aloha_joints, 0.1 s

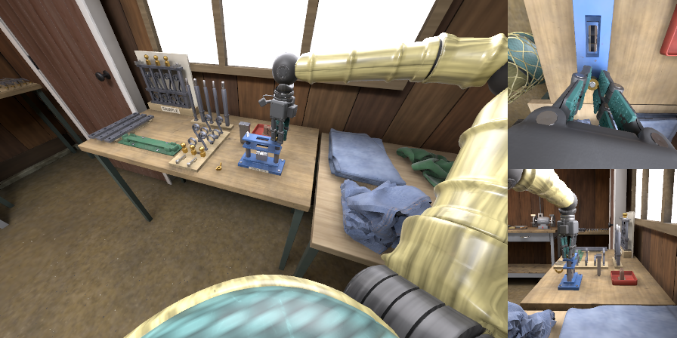R joints 146 57 43 115 -64 -82 11, 626 -333 162, 0 0 -100, 55 -83 0, 15. Torso joints 458. Base. Head -21 42. Camera 127 -32 513, 69 -27 -67, -37 -93 0
[2.548, 0.992, 0.746, 2.012, -1.112, -1.432, 0.190, 0.14, 0.458, 0.000, 0.000, 0.000, -0.375, 0.739]

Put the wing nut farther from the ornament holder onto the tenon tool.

[2.590, 0.965, 0.684, 2.012, -1.088, -1.395, 0.634, 0.06, 0.458, 0.000, 0.000, 0.000, -0.374, 0.739]
